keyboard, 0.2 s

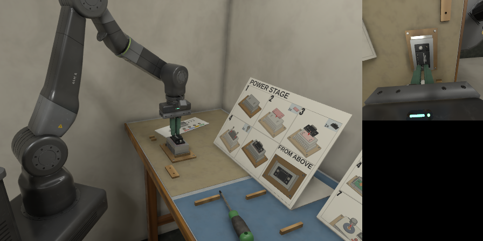R -17 447 912, 1 100 0, -92 1 -40, 8. Camera 518, 0 40 92, 100 -1 0

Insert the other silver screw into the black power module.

> r1 z11
